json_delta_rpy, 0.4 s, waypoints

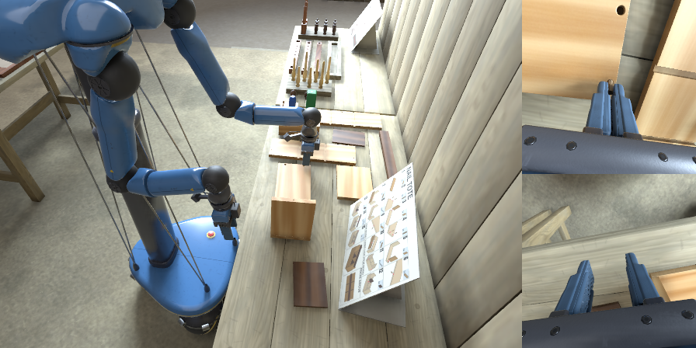R 324 -243 120, 12 -1 -99, 0 100 -1, 41. L 540 211 42, 0 0 -100, 0 100 0, 6. Base. Camera 531 -864 993, -12 71 -69, 99 16 -1

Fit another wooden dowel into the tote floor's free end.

{"right": {"position": {"x": 0.7, "y": 0.6, "z": 0.0}}, "left": {"position": {"x": -0.5, "y": 0.6, "z": -13.5}, "rotation": {"roll": -0.1, "pitch": 0.1, "yaw": 0.0}, "grip": 0.00}, "base": {"forward": 0.2, "left": 0.2, "turn_left": 0.0}}
